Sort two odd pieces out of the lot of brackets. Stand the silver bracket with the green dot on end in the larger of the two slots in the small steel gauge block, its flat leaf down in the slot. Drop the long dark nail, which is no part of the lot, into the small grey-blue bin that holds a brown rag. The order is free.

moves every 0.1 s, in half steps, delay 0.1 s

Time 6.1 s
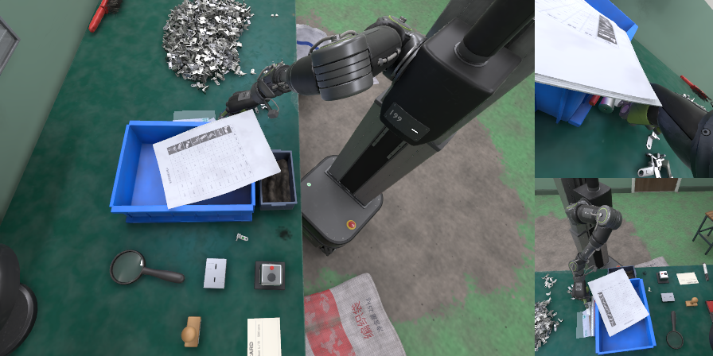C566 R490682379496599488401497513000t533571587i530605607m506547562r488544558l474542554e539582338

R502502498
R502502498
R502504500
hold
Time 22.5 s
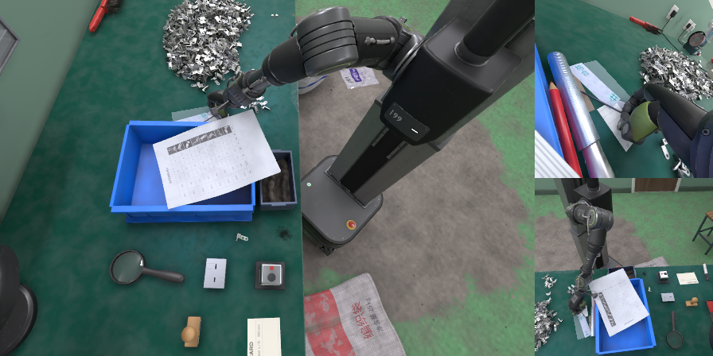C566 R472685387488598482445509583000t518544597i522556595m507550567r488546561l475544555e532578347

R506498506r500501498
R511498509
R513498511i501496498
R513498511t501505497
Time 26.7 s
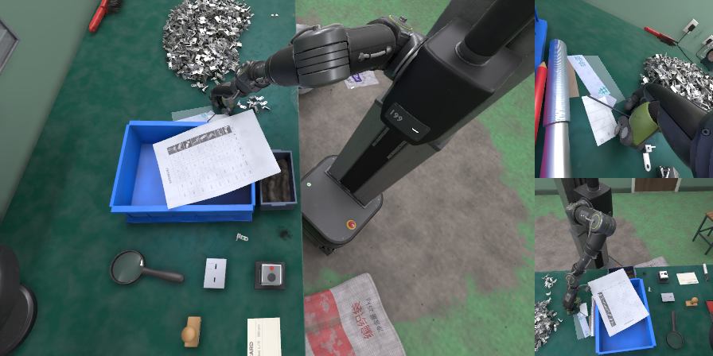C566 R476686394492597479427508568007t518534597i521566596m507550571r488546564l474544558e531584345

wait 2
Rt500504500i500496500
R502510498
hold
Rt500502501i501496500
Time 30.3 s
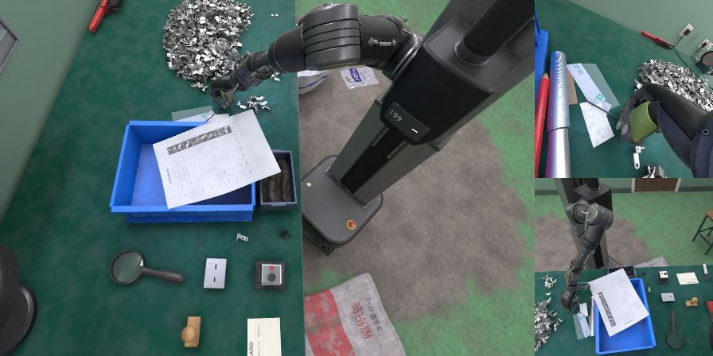C566 R476679394493598482428508569000t519543596i523556595m507550562r488548556l474546551e533576347

R502516498521506490500t499491502i498510502r500499504l500499506
R502516500516504493500m500501505r500500503
R502516500i499504501m500501503r500500502
R502516502r500500504l500499501
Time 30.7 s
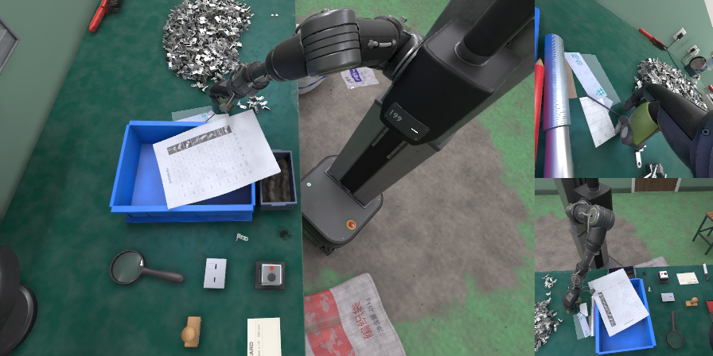C566 R476682394499600494431503572006t518535598i521565597m507550569r488546560l474544557e534577346

R502514498r500500503
R502512498
R502508500
R502504500
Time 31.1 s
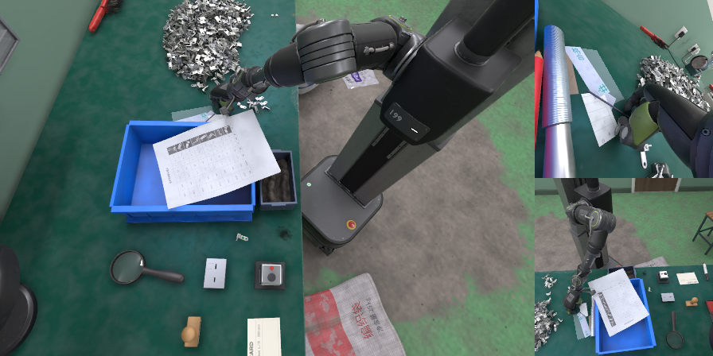C566 R476685394499600494431503572008t518534597i521566597m507550571r488546563l474544558e533581345

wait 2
Rt500503500i500496499
R500506500t500504500i501495499
R500508500
Ri501496499
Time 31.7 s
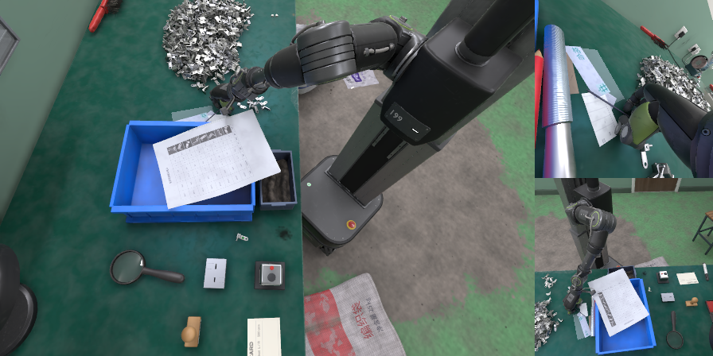C566 R476686394498600494431503572004t518536596i521563596m507550571r488546564l474544558e532581345

R502508500i500496499
Ri500496499
R500508500t500496502i500498500
Rt500500501i500498499m500500499
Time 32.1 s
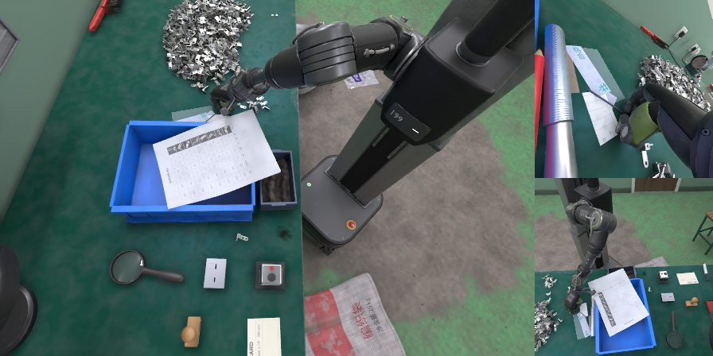C566 R476686394498600494431503572000t519538595i522558595m507550571r488546564l474544558e532582345

R500508500t501503499i501496498m500499497r500500498l500500498
R500510500t501506498i501495497
Ri501496498r500500497l501500498
Ri500496499m500500497l501500498
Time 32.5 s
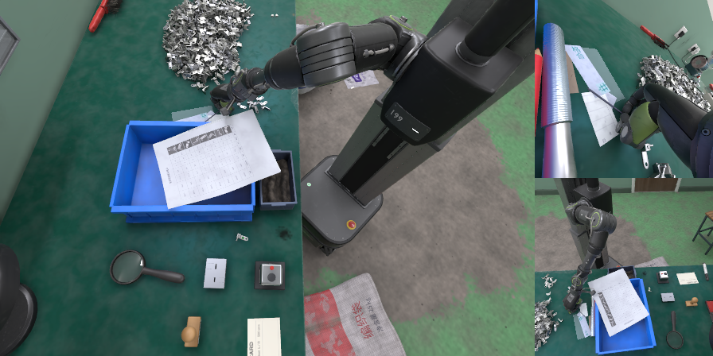C566 R476686394498600494431503572000t519539594i523556594m507550569r488546562l474544556e532582345

Rr500500498
Rt501505499i501496498m500500497r500500498l500500498
Rm500500497r500500498l500500498
hold
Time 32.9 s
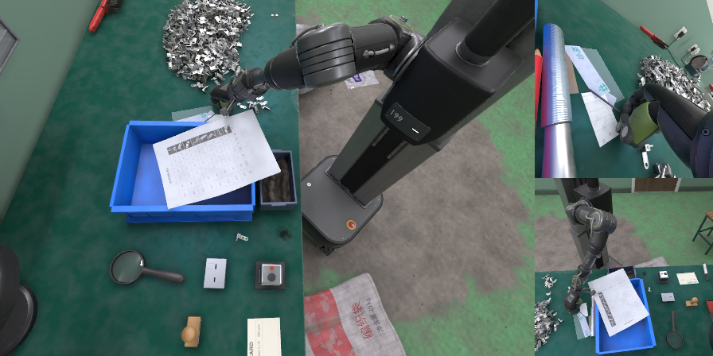C566 R476686394498600494431503572000t519539594i523556595m507550565r488546560l475544554e532582344

Rt500505499m500500498r500500498l500500498
R502508498500500498500m500500498r500500498
R500500498500500500500
hold
R500498498500500498500m500501499r500501498l500501500
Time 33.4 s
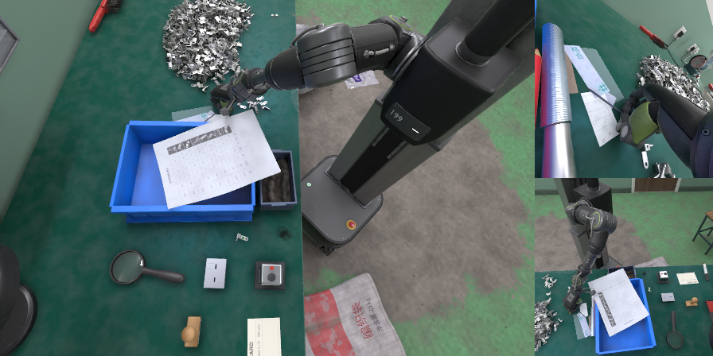C566 R476686394498600494431503572000t519540595i523556595m507550563r488546557l475544552e533582344

R502492498
R502486498t500505499i500494496
R504482500
R504476500
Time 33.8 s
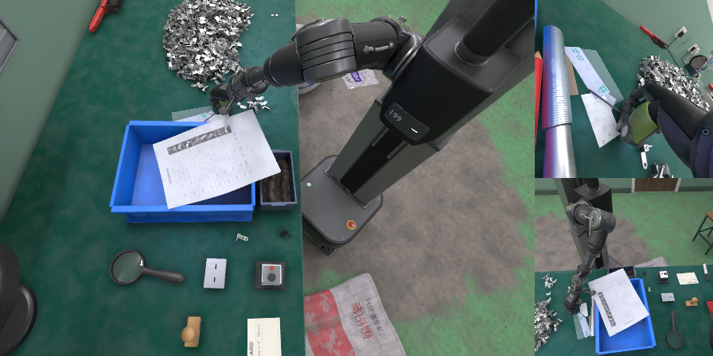C566 R476685394499600494431503572000t519541595i524556595m507551561r488547556l475544552e533580345

R502474500t501506498i499497498r500501499l500501499
R500468500i498498499
R502472500
R502484500
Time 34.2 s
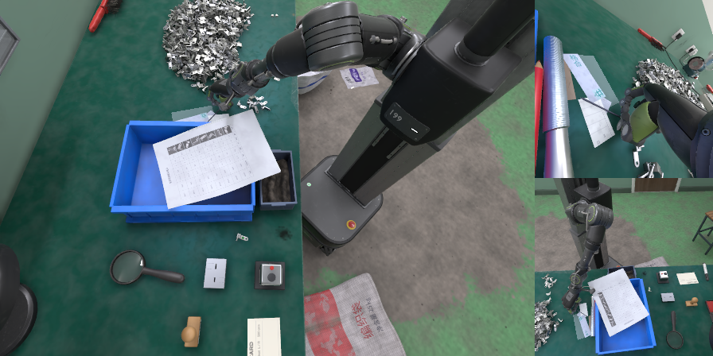C566 R476680394499600494431503572000t518543595i525554594m507551561r488548555l475545551e534574348

Ri500496497
Ri501495496
R502500500498500502500r499500501
R502504502494500506500t501501499i500500498m500499503r500499502l500500502
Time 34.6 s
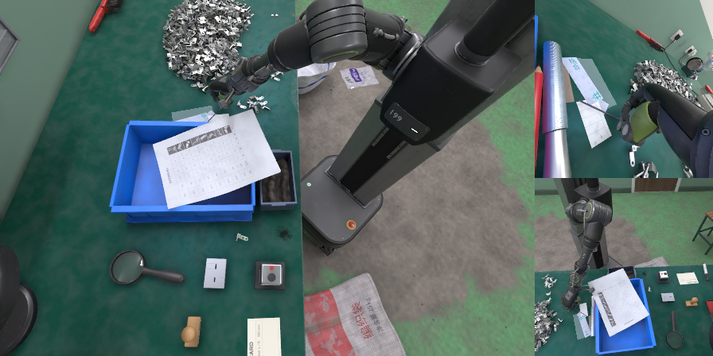C566 R476678394499600494431503572000t518543596i522555595m507551561r488548555l475545551e535572349

R502510502489500513500t501495501i499507501m500500505r500500504l500499505
R502512502487500515500t500492502i498511502m500499507r500499507
R502512500487498515500t500492502m500499506r500499506
R502512500487498515500i499506501m499500505
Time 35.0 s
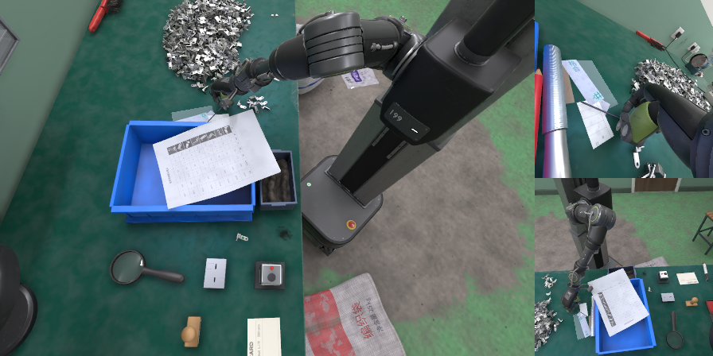C566 R476680394492599488431503572000t519540596i522561596m507550566r488547559l474545554e535578344

R502512502489500513500r500500503l500499503
R502514502
R502516500498500504500r500500501
R502516498
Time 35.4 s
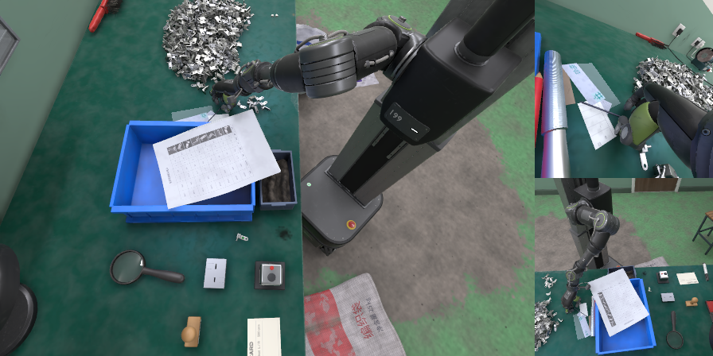C566 R476683395484597481430503572007t518535597i521567597m506550571r488547563l474544557e534585341

R502512500
R502510500
R502508500
hold
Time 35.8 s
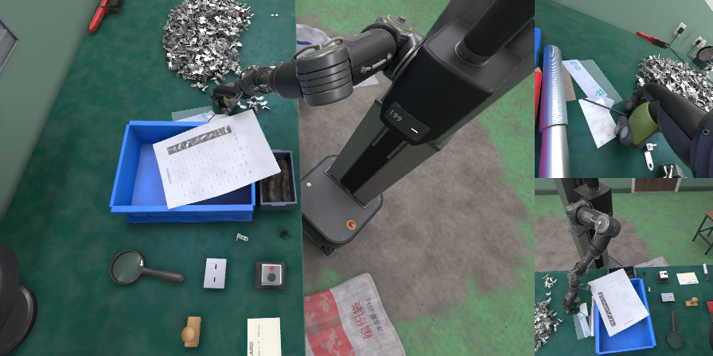C566 R476686394483597480430502571007t519535597i521567597m506550571r488546564l474543558e534589340

hold
Ri500499500
R500506500t499503501i500496499
hold
R500508500i500496499
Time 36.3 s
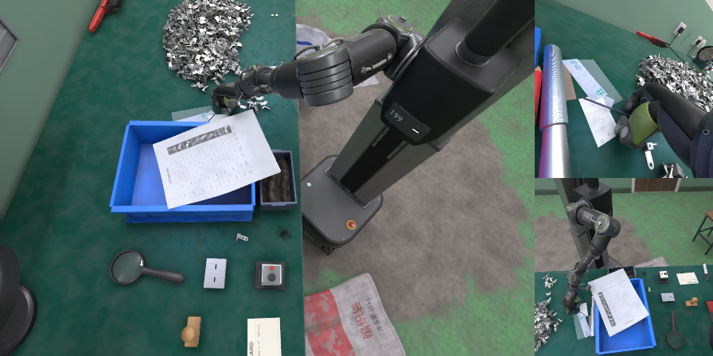C566 R476686394483596480430502571006t519535596i521566597m506550571r488546564l474543558e533589340

Ri501496499
Ri501496500
Rt499496502i500496500
Ri500496500
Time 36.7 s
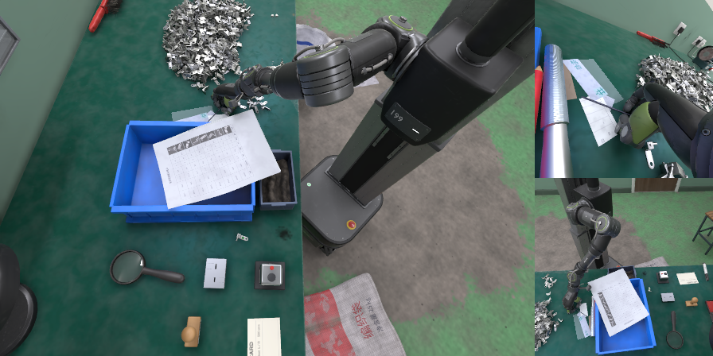C566 R476686394483596480430502571002t519538596i522561596m506550571r488546564l474543558e533589340

Rt500499501i500499499
Rt500503500i501498498m500500499r500500499l500501499
Rt500506499i501496497m501500497r500500498l500500498
Rt500507499i501495498
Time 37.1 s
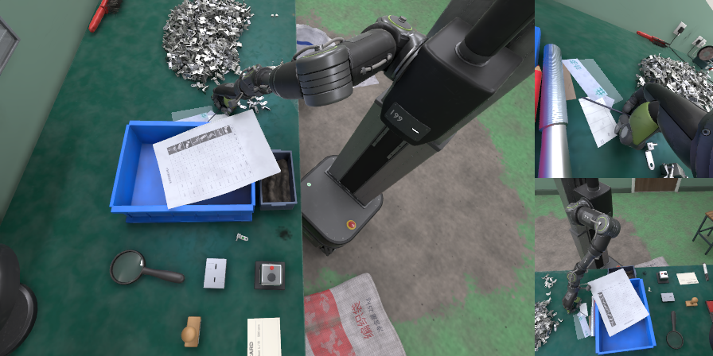C566 R476686394483596480430502571001t519537595i522558595m506550571r488546564l474544558e533589340

Rm500500497r500500498l501500498
R500506500i501496498m500500497r500500498l501500498
R500508500t500505499r500500498
Rm500500497r500500498l500500498
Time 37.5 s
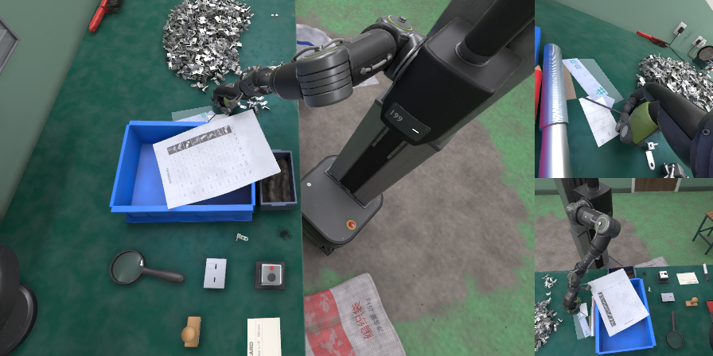C566 R476686394483596480430502571000t520540594i523556595m506550567r488547561l475544556e533589340

R500508500t500504500i500495497r500500498l500500498
R500510500500500498500m500500498r500500498
Rm500500498r500500498l500500498
R500510500m500500498r500500498
